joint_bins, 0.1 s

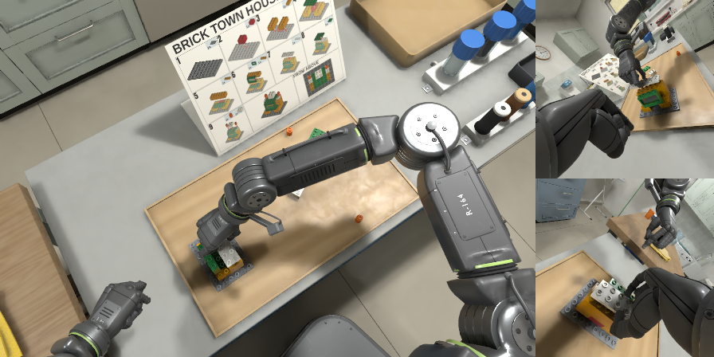R joints 97 37 -105 99 109 -44 -24, 506 -35 944, 0 0 -100, 21 98 0, 17, tips 14 18 91, 14 58 92, 6 38 53, -8 36 47, -19 35 43. L joints 85 57 -90 98 128 -44 -47, 528 137 976, 2 -32 -95, -32 89 -31, 0, tips 17 -36 68, 15 -37 103, 5 -37 62, -8 -34 55, -19 -32 50. Torso joints 689. Base. Camera 323 29 1733, 25 -28 -93, -73 -68 1

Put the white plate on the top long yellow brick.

128 128 128 128 128 128 128 6 128 128 128 128 128 128 128 128 128 128 128 128 128 128 128 128 128 128 128 128 128 128 0 128 128 128 128 128 128 128 128 128 128 128 128 128 128 128 128 128 128 128
